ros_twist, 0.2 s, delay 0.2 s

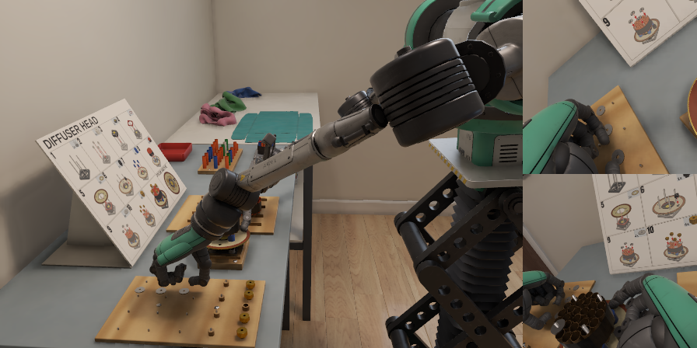R 528 96 878, 1 86 -51, 100 -1 1, 44, tips 18 7 125, 16 88 126, 6 44 72, -10 41 64, -21 39 58. L 579 261 838, 0 0 -100, -100 2 0, 10, tips 17 -29 106, 18 -65 107, 6 -43 72, -10 -40 64, -21 -39 58. Base. Camera 372 929 1296, 9 -94 -34, -100 -8 -2

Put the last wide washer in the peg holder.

right_twist: {linear: {x: 0.000, y: 0.000, z: 0.000}, angular: {x: 0.00, y: 0.00, z: 0.00}}
right_gripper: {position: 0.044}
right_thumb: {thumb_x: 0.000, thumb_y: 0.000, thumb_z: 0.000}
right_index: {index_x: 0.000, index_y: 0.000, index_z: 0.000}
right_middle: {middle_x: 0.000, middle_y: 0.000, middle_z: 0.000}
right_ring: {ring_x: 0.000, ring_y: 0.000, ring_z: 0.000}
right_little: {little_x: 0.000, little_y: 0.000, little_z: 0.000}
left_twist: {linear: {x: 0.003, y: -0.001, z: 0.006}, angular: {x: 0.00, y: 0.00, z: 0.00}}
left_gripper: {position: 0.012}
left_thumb: {thumb_x: 0.000, thumb_y: 0.000, thumb_z: 0.000}
left_index: {index_x: 0.000, index_y: 0.000, index_z: 0.000}
left_middle: {middle_x: 0.000, middle_y: 0.000, middle_z: 0.000}
left_ring: {ring_x: 0.000, ring_y: 0.000, ring_z: 0.000}
left_little: {little_x: 0.000, little_y: 0.000, little_z: 0.000}
cmd_vel: {linear: {x: 0.000, y: 0.000}, angular: {z: 0.00}}
